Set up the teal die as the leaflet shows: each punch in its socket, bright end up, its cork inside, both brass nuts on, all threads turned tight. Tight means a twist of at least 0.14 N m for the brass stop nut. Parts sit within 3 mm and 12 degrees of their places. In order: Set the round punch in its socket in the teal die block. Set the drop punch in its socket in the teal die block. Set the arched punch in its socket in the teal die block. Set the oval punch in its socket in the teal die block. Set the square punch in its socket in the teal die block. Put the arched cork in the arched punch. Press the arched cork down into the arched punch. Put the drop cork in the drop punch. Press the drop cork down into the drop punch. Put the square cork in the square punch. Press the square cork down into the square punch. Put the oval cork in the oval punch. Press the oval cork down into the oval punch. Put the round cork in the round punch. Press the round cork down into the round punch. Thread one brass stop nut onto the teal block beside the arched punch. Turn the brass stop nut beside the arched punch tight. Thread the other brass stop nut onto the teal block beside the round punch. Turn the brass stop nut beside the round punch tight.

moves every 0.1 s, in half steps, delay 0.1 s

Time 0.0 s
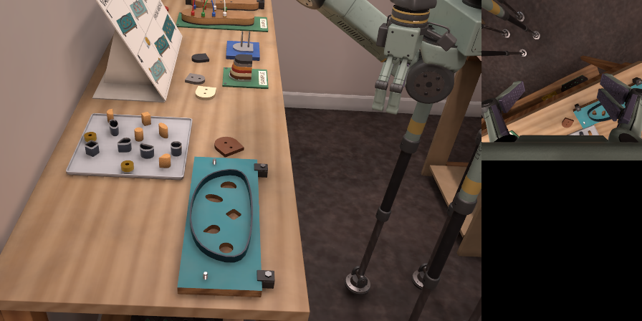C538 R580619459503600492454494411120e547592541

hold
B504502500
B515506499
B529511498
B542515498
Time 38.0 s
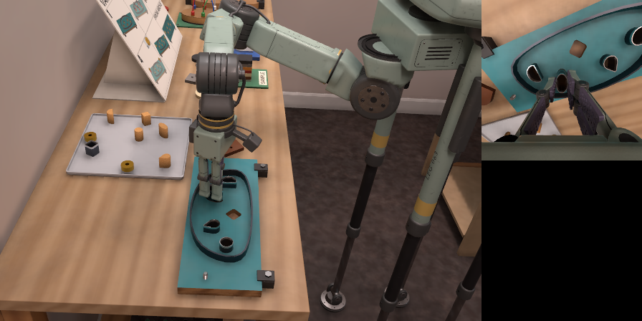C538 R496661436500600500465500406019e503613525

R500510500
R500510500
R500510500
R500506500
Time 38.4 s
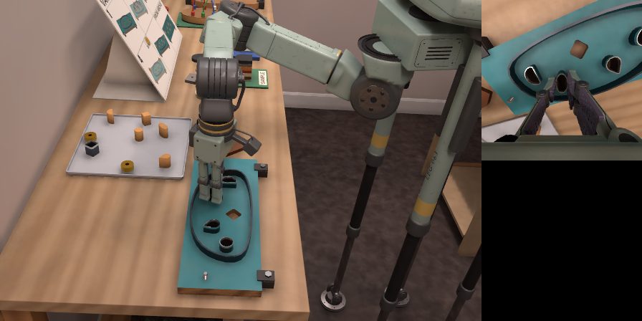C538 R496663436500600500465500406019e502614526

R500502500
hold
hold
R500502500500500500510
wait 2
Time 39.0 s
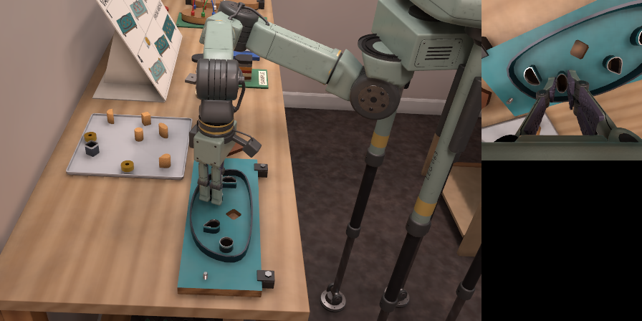C538 R496663436500600500465500406023e502615526

hold
R500496500
R500488500
R497474501
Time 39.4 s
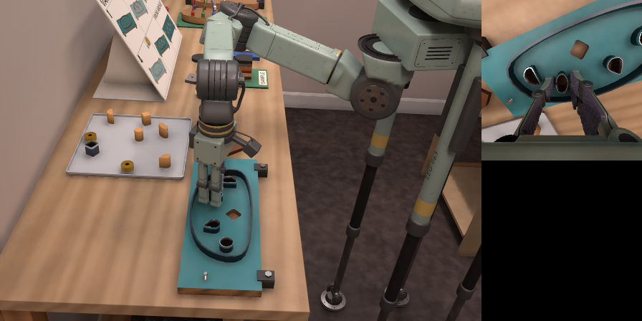C538 R496663436500600500465500406030e502614526

R495458502
R481450510
R457450522500502500500
R433460536502504501500
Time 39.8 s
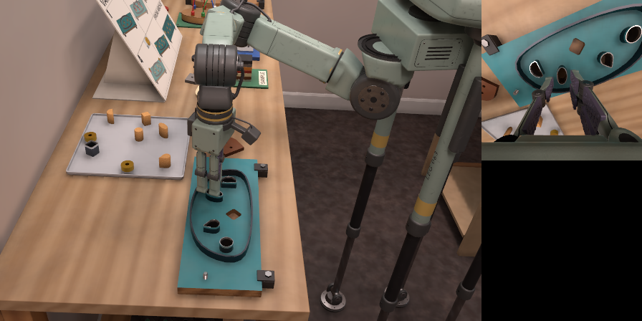C538 R493654438500600500465500406030e504610526

R411478547500506500500
R395492556500508500500
R389498560500508500500
R390500559502508501500
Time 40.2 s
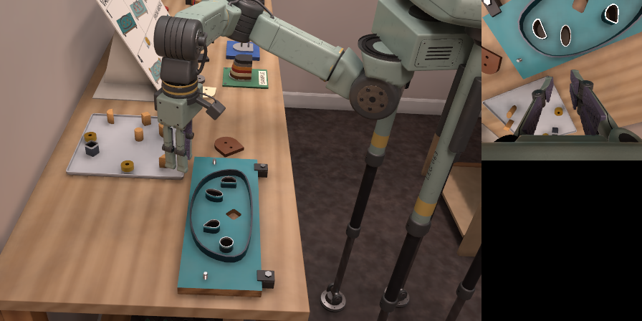C538 R476650447500600500461500408030e505611530

R390500559501506503500e502494501
R387502560501506503500e503484493
R385500561501508503500e498488482
R391504557499508502500
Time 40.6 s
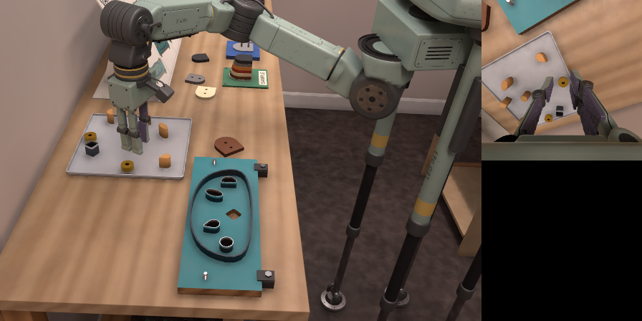C538 R450650462501600500455501410030e504610528

R398510553499506502500
R415520544501504503500
R439530530501504503500
R461536519
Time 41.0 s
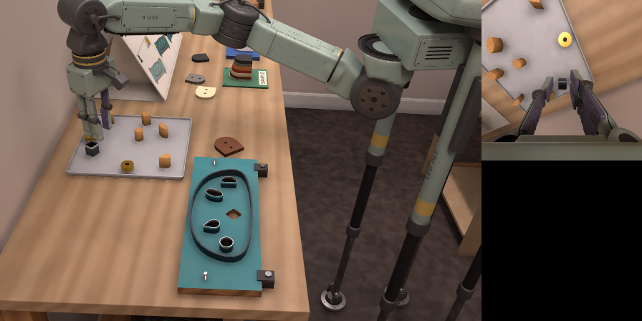C538 R430652472501600500452501412030e501613521

R480532507
R494522500501500503500
R499512497
hold
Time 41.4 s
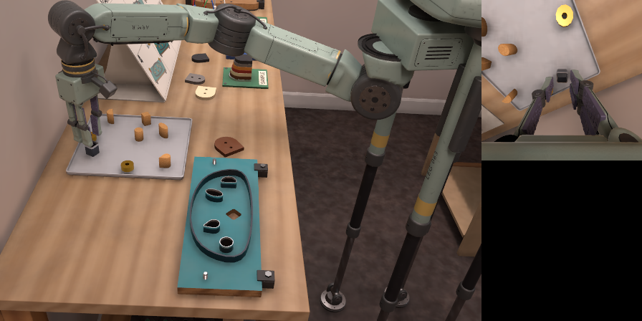C538 R426658474501600500451500413030e501615521

hold
R500500500
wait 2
R503508499500500500503
R503516499
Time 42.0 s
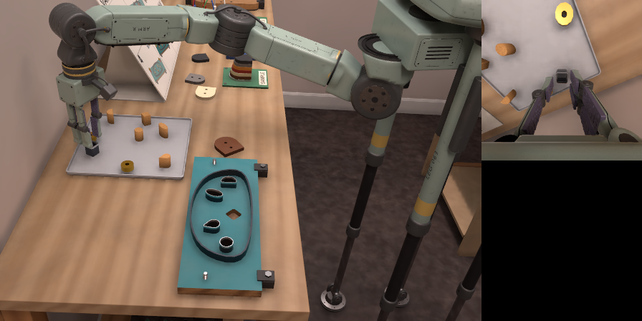C538 R426659474500600500451500413030e501616522

R500522500
R500522500
R500518500
R500510500
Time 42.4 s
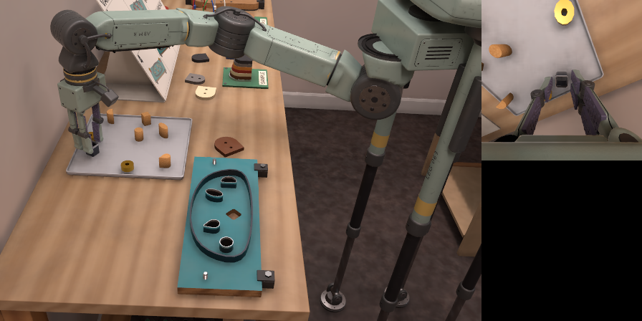C538 R427663474500600500451500413033e501618523

R500504500
hold
hold
R500500500500500500484
hold
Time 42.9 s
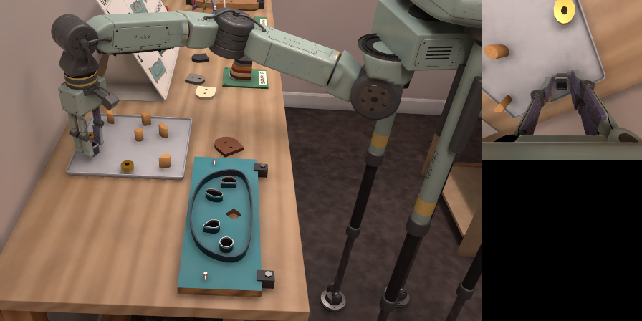C538 R426664474500600500451500413033e501618523

hold
hold
hold
hold
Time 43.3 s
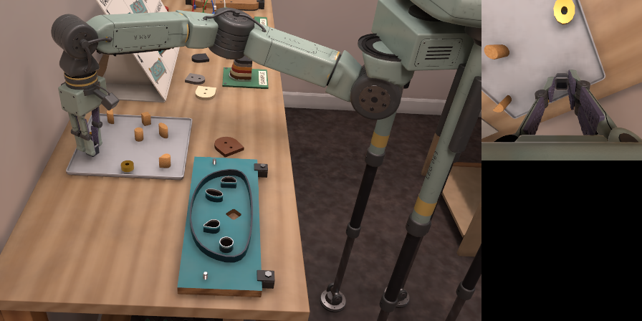C538 R426664474500600500451500413022e501618523

R500498500500500500492
R500490500
R500478500
R500460500
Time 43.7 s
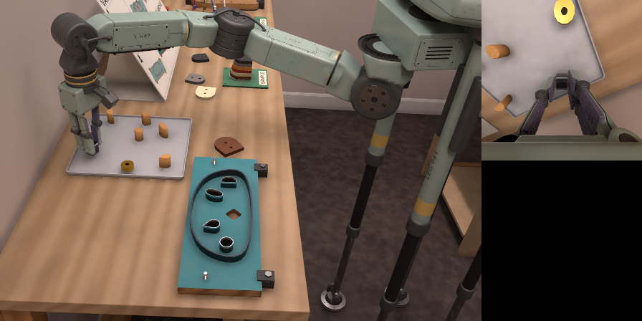C538 R426662474500600500451500413022e501617522

R505444498499502502500
R522434487498502510500
R540438473495504518500
R563454460492506527500
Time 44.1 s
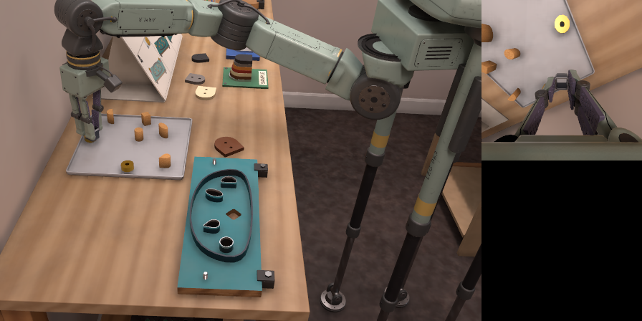C538 R431649471493600499449496414022e504610526

R582470448488508532500
R601484438485510533500
R616494427481510527500
R622500422481510516500
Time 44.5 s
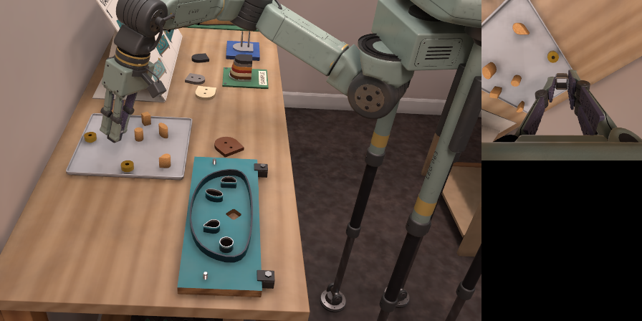C538 R451645458469595491447475419022e512605542

R623502425483510504500
R628502423488510491500e483512476
R628500423495510481500e467518451
R625502424503512469500
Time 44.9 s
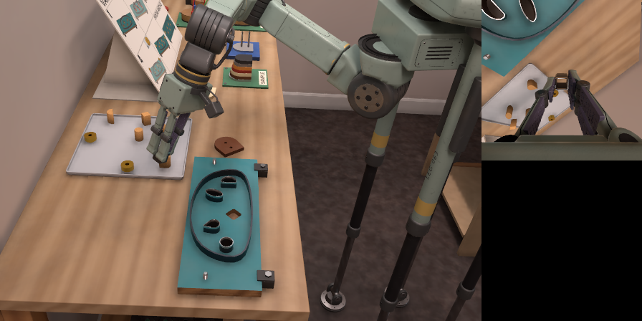C538 R477645442471594485441470425022e510606538

R625504424511512461500
R614512432516510463500
R594522444517508468500
R566534463513506477500
